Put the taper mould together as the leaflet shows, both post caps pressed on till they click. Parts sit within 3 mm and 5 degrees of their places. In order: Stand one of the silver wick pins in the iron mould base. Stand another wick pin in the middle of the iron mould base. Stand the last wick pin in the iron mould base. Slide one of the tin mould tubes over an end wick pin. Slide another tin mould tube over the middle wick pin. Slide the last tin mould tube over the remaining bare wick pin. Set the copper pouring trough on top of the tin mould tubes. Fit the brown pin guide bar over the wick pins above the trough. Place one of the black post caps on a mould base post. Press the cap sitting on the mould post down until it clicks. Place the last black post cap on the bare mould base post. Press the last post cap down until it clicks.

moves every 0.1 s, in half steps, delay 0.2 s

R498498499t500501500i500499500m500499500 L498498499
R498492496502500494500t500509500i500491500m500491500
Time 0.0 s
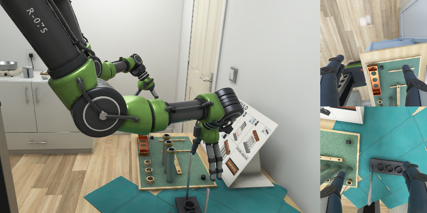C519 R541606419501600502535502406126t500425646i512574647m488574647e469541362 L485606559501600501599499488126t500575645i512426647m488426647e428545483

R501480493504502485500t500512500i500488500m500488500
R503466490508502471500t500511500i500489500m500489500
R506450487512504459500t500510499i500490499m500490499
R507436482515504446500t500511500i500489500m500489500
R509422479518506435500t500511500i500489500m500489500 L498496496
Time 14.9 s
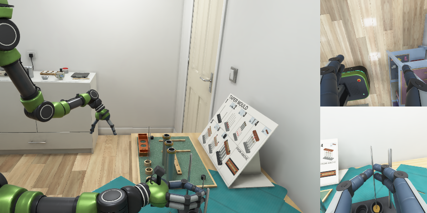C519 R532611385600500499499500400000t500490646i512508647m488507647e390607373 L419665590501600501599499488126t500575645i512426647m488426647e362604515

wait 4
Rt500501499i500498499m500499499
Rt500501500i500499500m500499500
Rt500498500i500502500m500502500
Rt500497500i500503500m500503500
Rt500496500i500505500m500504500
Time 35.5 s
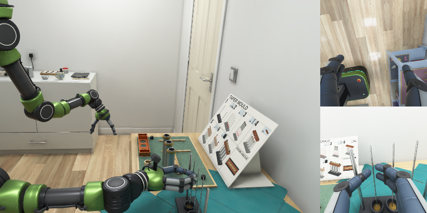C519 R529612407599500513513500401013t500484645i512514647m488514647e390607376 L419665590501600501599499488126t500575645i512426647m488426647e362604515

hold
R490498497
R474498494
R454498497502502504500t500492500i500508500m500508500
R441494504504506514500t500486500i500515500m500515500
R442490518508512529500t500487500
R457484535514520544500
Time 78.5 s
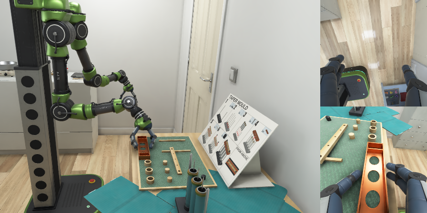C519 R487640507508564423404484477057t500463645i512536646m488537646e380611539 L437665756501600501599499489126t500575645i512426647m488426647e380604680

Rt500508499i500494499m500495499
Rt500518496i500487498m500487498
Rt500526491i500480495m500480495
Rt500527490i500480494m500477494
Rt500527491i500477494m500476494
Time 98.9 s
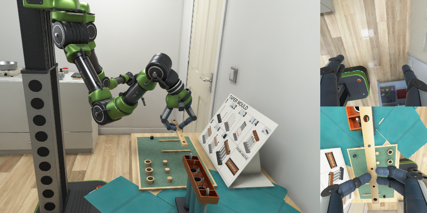C519 R521588440503600503401504487009t500487629i512512630m488512630e451586478 L456665737501600501599499489126t500575645i512426647m488426647e399604662

R538524369498500496500
R537526373497500495500
R534526387
R528522400
R523518423
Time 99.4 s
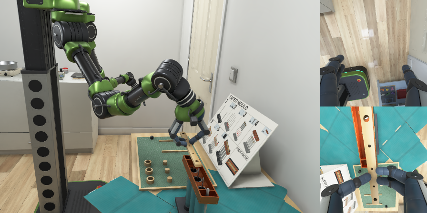C519 R528592412505600502401505487009t500487629i512512630m488512630e454572466 L456665737501600501599499489126t500575645i512426647m488426647e399604662

R516512441
R509508466
R504502482
hold
hold
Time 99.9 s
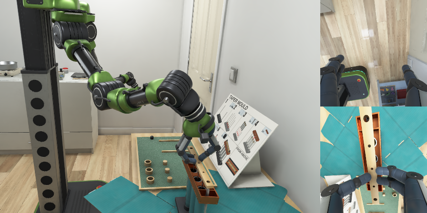C519 R532595401505600501401505487009t500487629i512512630m488512630e456564460 L456665737501600501599499489126t500575645i512426647m488426647e399604662

R497498500498500499500
hold
Rt500506496i500497499m500497499
hold
R496500502500502497500
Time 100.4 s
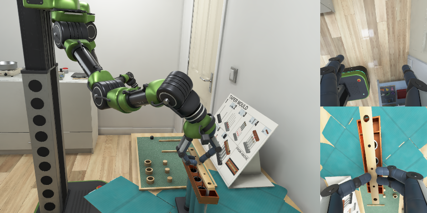C519 R532595400506600501401506487009t500487629i512512630m488512630e456564460 L456665737501600501599499489126t500575645i512426647m488426647e399604662

R496502502501502496500
R494508501
R496510502
R496512502
R499512502501500498500
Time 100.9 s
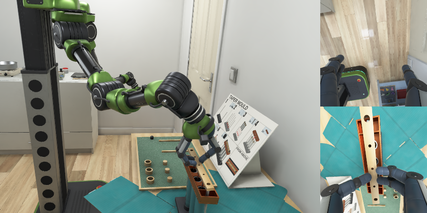C519 R532596400507600501401507487009t500487628i512513631m488513631e455565460 L456665737501600501599499489126t500575645i512426647m488426647e399604662

R499512502
R497512500
R497512500
R497512500
R499512502
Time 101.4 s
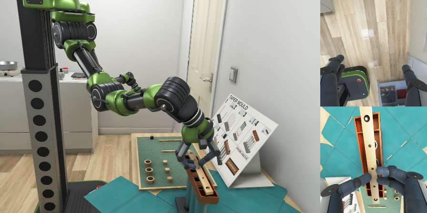C519 R532599400508600501401508488009t500487628i512513631m488513631e455566460 L456665737501600501599499489126t500575645i512426647m488426647e399604662

R498512503
R498510503
hold
hold
hold
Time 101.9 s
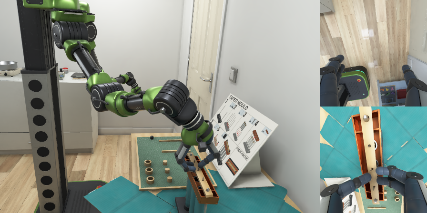C519 R532600400508600501401508488009t500487628i512512630m488512630e455566460 L456665737501600501599499489126t500575645i512426647m488426647e399604662

R497506500
hold
hold
R497498500
hold
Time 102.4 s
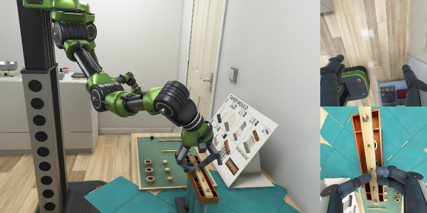C519 R532600400508600501401508488009t500487628i512512630m488512630e455566460 L456665737501600501599499489126t500575645i512426647m488426647e399604662

hold
hold
hold
hold
hold
